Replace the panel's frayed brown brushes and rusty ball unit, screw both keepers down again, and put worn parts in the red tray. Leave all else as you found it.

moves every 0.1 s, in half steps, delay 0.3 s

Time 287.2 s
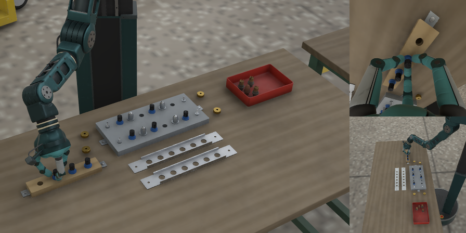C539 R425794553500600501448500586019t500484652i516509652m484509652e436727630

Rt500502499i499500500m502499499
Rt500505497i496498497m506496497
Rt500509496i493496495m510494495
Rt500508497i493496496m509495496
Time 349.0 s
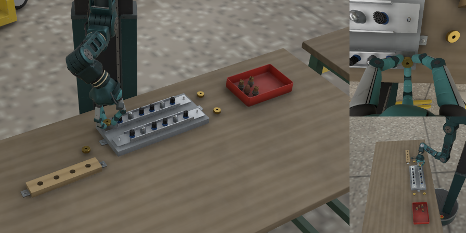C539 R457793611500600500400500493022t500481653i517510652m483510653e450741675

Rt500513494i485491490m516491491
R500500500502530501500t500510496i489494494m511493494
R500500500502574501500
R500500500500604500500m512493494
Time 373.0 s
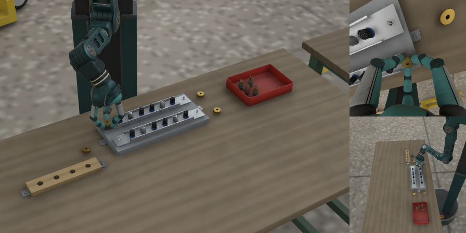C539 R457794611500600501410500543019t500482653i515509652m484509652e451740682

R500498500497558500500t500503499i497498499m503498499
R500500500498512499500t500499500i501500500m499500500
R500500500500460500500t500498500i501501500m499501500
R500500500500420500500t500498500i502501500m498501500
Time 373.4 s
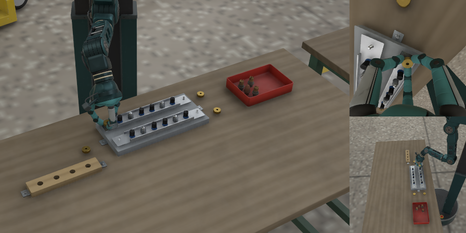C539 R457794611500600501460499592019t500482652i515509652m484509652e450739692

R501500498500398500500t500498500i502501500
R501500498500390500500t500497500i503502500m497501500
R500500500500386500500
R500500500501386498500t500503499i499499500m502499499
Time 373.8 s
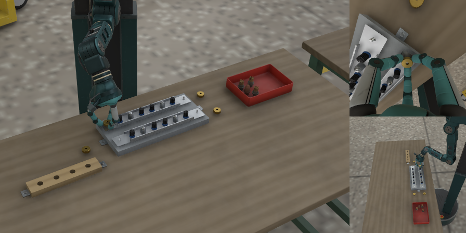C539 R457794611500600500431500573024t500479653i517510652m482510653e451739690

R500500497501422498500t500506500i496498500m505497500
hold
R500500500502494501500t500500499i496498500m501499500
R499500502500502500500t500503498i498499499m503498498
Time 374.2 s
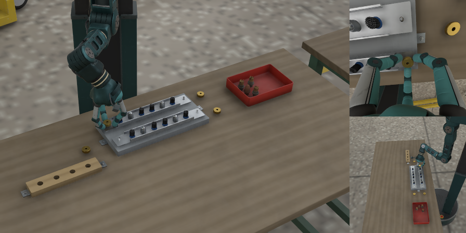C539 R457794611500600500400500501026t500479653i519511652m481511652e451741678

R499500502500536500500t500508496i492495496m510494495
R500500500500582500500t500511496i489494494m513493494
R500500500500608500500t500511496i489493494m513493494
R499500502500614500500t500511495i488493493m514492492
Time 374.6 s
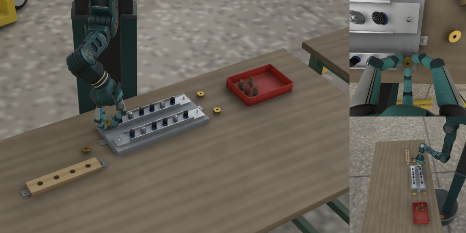C539 R457794611500600500400500498021t500481652i516509652m483510653e450741675

R499500502499610502500t500512494i486492492m516491491
R500500503499606502500t500513494m516490491
R500498500499580502500t500507497i493496496m508495496
R500498500500538500500t500499500i500500501m500500501
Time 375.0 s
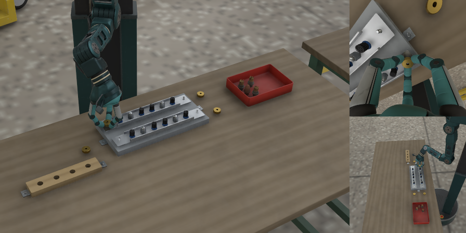C539 R457794611500600501426500567019t500482652i515509652m484509652e452740686

R500500503500488500500i501501500m499500500
R502500501500440500500t500498500i501501500m499501500
R500500500500408500500t500498500i502501499m498501499
R498500499500392500500t500498500i502501500m497501500
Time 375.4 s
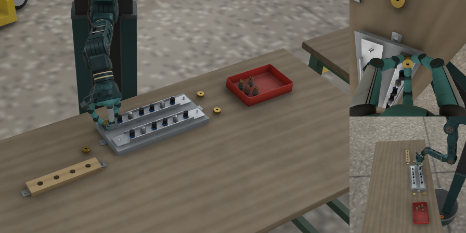C539 R457794611500600501462500593021t500481652i516509652m483510653e450739693

R500500497498388499500t500497500i503501500m497502500
R500500497498386499500t500498500
R500500500501398498500t500504500i497498500m504498500
R500500500503438500500
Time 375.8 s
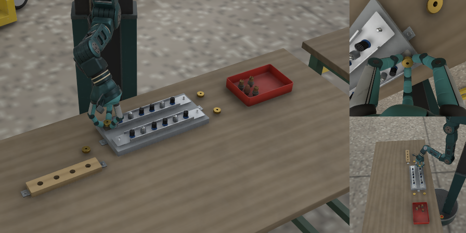C539 R457794611500600501419499558025t500479652i518510652m482511652e452740686

R500500500502478501500t500505500
Rt500505500i499499500m505497500
R500500500500516500500t500504498i495497498m506497497
R500500500500556500500t500508495i489493494m512493493
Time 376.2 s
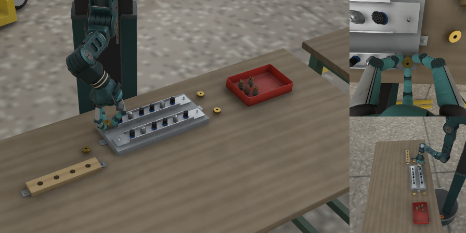C539 R457794611500600500400500494022t500481653i517510652m483510653e450741675

R498500499500596500500t500512493i484491491m516491490
R500500500500614500500t500509496i489494494m512493494
R500498500499614502500t500510496i489493494m513493493
R500498500499608502500t500511495i487492493m514492492
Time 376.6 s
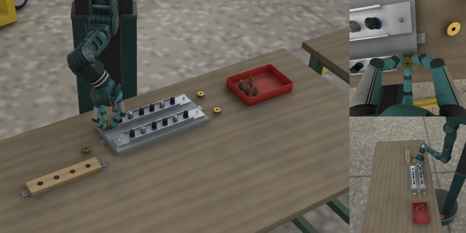C539 R457794611500600501402500519019t500482652i515509652m484509652e450741677

R500498500497598500500t500510495i489493494m512493493
R501498498497564500500t500504498i496497498m505497498
R501498498498522499500t500499500i501500500m499500500
R500498500500470500500t500498500i501501500m499501500
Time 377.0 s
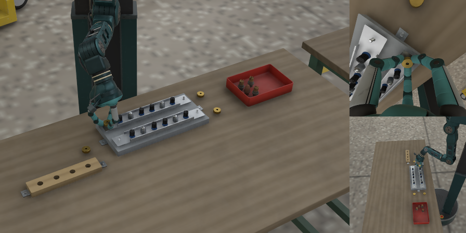C539 R457794611500600501446499584019t500482652i515509651m485509652e451739690

R500500500500428500500t500498500i501501500m499501500
R501500498500402500500t500498500i502501500m498501500
R501500498501390498500t500497500i502501500m498501500
R500500500501384498500t500498500m497501500
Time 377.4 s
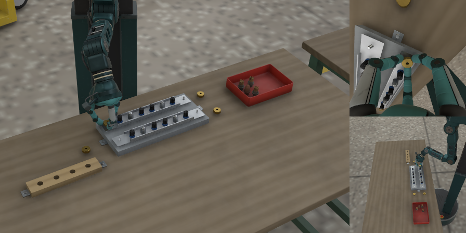C539 R457794611500600500448500586023t500480652i517510652m483510652e450739693

R498500499501384498500t500500501m501500500
R498500499501414498500t500504500i497498500m504498500
R500500500500460500500t500505500
R502500501500490500500t500506500m505497500
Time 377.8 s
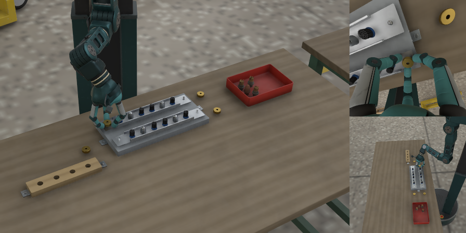C539 R457794611500600500403500523028t500477652i518511652m481511652e451740682

Rt500500499i496498501m500500499
R500500500500528500500t500504498i496498498m506497497
R498502499502574501500t500508496i490494495m512493494
R499502502502606501500t500510496i490494493m514492493
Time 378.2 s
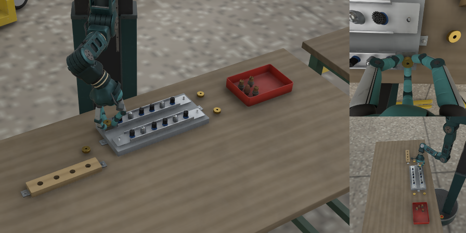C539 R457794611500600500400500495022t500481653i516509652m483510653e450741675

R500500503500614500500i490494494
R500500503498610499500t500510495i488493493m515491492
R500500503499606502500t500511495i487492493m516491491
R502498501499588502500t500507497i491495496m510494495
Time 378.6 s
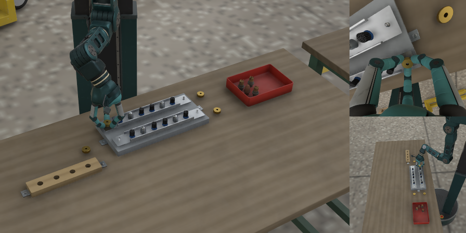C539 R457794611500600501412499548019t500482652i515508652m484509652e451740682

R502498501497548500500t500501499i499499499m502499499
R502500501500500500500t500499500i501500500m499500500
R502500501500448500500t500498500i501501500m499501500
R500500500500412500500t500498500i502501500m498501500
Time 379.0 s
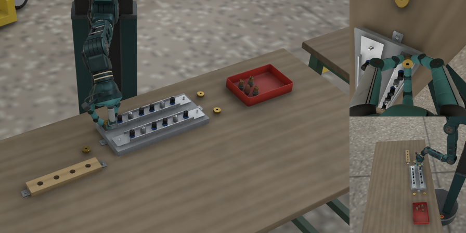C539 R457794611500600501457499590019t500482652i515508652m484509652e450739692

R500500500500394500500t500498500m498501500
R500500497500388500500t500497500i502501499m497502500
R500500497500386500500t500498500i502501499
R500500497500392500500t500503500i498499500m503498500
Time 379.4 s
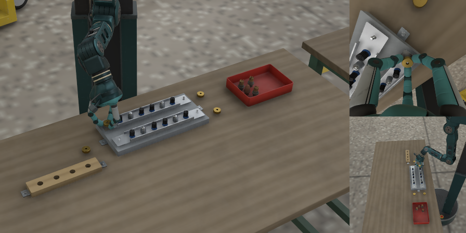C539 R457794611500600501428500569024t500479652i517510652m482510653e451739690

R498500499501430498500i498499501
R500500500501472498500t500504500m504497500
Rt500504500i497498500m500500499
R500500500t500505500i496498500
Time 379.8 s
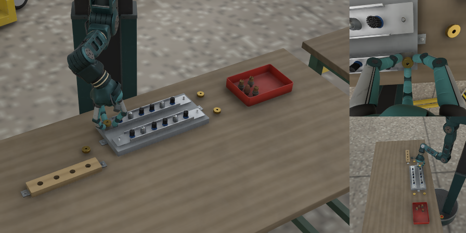C539 R457794611500600500400500499026t500479652i518510652m482511653e450741677

Rt500504498i494497497m507496497
Rt500507496i490494494m513493494
R500500500500508500500t500505496i492496495m510494496
R500500500500546500500t500507497i491495496m510494496
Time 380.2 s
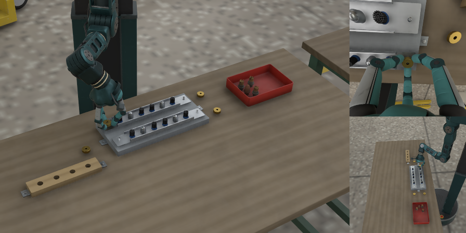C539 R457794611500600500400500493022t500482653i516509653m482510652e450741675

R500498500500588500500t500508497i490494495m511494495
R500498500499610502500
R500500500499614502500t500509496i489494494m512493494
R500500500499610502500t500510495i488493493m513492493
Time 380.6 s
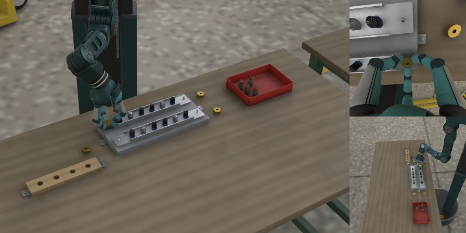C539 R457794611500600501401500515019t500482652i515509652m484509652e450741677

R500500500500604500500
R500498500498572499500t500505498i494497497m506496497
R501498498497532500500t500499500i501500500m499500500
R500500500499480502500i501501500
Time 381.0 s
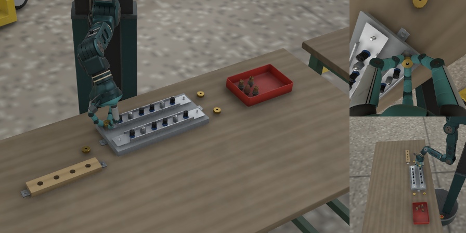C539 R457794611500600501442499581019t500482652i515509652m484509652e451739689

R500500500500434500500t500498500i501501500m499501500
R500500500500404500500t500498500i502501500m498501500
R501500498500390500500t500497500i503501500m497502500
R501500498501386498500
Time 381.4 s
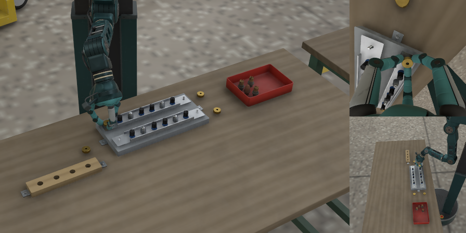C539 R457794611500600500451499587022t500480652i517510652m483510652e450739693

R498500499501386498500
R498500499501406498500t500505500i497498500m504498500
R500500500501450498500t500505500m504498500
Rt500505500m504498500
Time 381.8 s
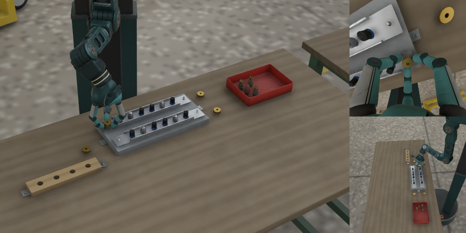C539 R457794611499600500407499536028t500477652i519511652m481511652e451740683

Rt500499500i497498500
R500500500t500501500i499499501m501500500
Rt500506497i494497497m506496497
Rt500511496i490494494m511493494
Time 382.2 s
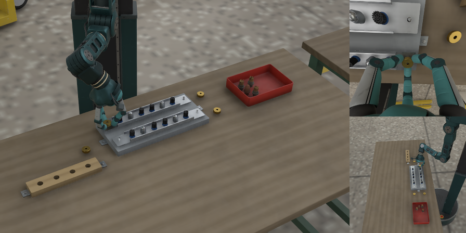C539 R457794611500600500400500494022t500481653i516509652m483510653e450741675

R500500500500520500500i489494494m512493494
R500500500499564502500t500513494i486492492m516491491
R499500502499600502500t500515493i483490490m519489489
R499500502500614500500t500515492i482490489m520489488
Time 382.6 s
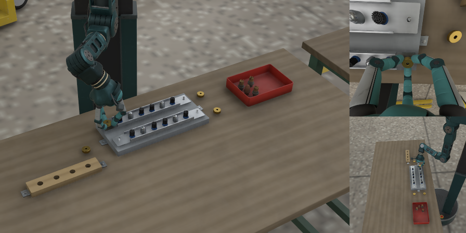C539 R457794611500600501400500496019t500482652i515509652m484509652e450741675

R499500502500614500500t500517491i479488487m522488486
R499500502499608502500t500519490i477487485m524486485
R499498502499592502500t500514493i483490490m518490489
R500498500499556502500t500504499i495497498m506497498
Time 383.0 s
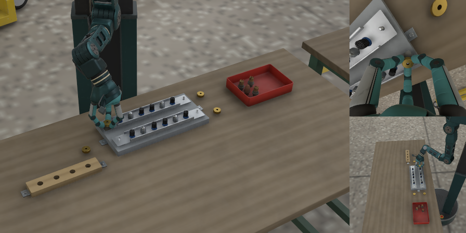C539 R457794611500600501421500561018t500482652i515509651m485509652e452740685

Rt500499500i501501500m499500500
Rt500498500i502501500
R500500500500492500500t500498499m499501499
R502500501500456500500t500498500i502501500m499501500
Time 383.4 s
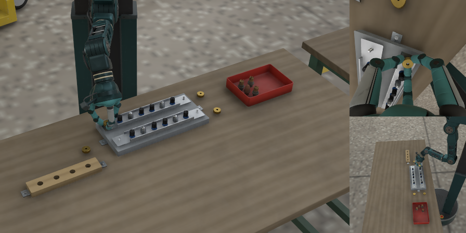C539 R457794611500600500463500593019t500482652i515509652m484509652e450739693

R499500502500420500500t500497500i502501500m498501500
R500500500500398500500t500498500m498501500
R500500497501390498500
R500500497501384498500t500499500i501501500
